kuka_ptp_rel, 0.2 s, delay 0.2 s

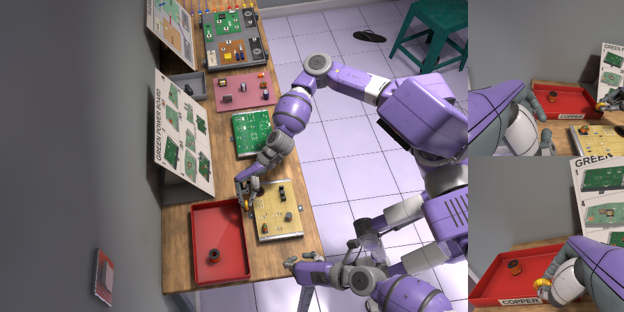R joints 121 51 -103 108 -142 31 -62, 603 -64 97, 14 72 -68, 98 -21 -1, 0, tips 14 37 123, 17 55 126, 7 45 63, -10 43 56. L joints 2 115 17 133 -138 17 -59, 483 155 156, 10 -69 -72, -99 -14 0, 5, tips 17 -33 107, 18 -61 108, 6 -44 74, -10 -40 66. Torso joints 339. Base. Camera 625 542 1197, 0 -59 -81, -99 12 -8

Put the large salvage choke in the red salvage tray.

R: PTP_REL {A1 -0.15, A2 -9.68, A3 0.91, A4 -9.34, A5 -0.98, A6 7.06, A7 4.58}
R: SET_thumb({thumb_x 1.1, thumb_y 2.9, thumb_z -2.0})
R: SET_index({index_x 0.7, index_y -3.1, index_z -2.1})
L: PTP_REL {A1 0.35, A2 0.09, A3 -0.21, A4 0.02, A5 0.20, A6 -0.09, A7 -0.07}
L: GRIP(5.1)
SET_torso({t1 -0.9})
